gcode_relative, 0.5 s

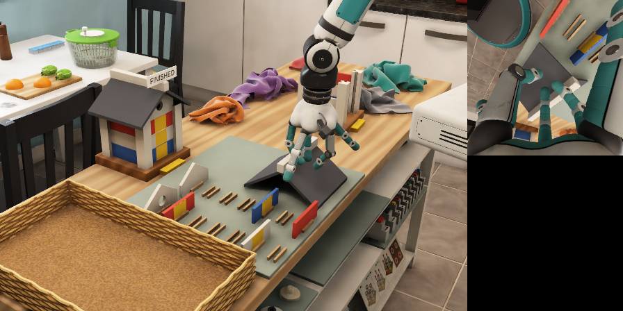R 369 257 121, 3 -2 -100, 100 -2 3, 24, tips 0 -20 146, 112 -36 129, 12 16 147, -12 16 146, -113 -37 129. Base. Camera -343 1144 696, 66 -60 -45, -67 -74 1

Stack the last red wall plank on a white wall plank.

G91 G1 X-57.6 Y73.8 Z-35.5 A0.5 B1.4 C14.4 S23.3
